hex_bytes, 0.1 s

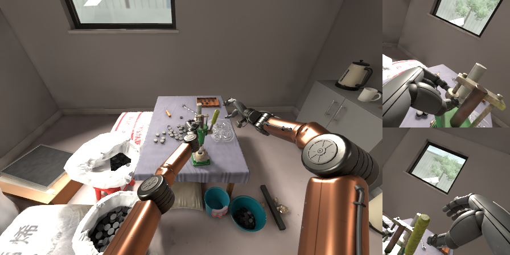R 171 418 671, -54 64 54, -10 -69 72, 50, tips 12 8 105, 18 71 105, 3 71 105, -10 72 102. L 30 549 757, 59 23 78, 80 0 -60, 6, tips 13 -26 104, 13 -54 104, 6 -37 58, -8 -34 52. Camera 880, 0 61 79, 100 0 0

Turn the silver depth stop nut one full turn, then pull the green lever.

7FE7FF7FE8007FF8005EF8008008008008008008008008008008008008057FF80673880182FFFF7FE81280F7F97F48178008008008008007F2
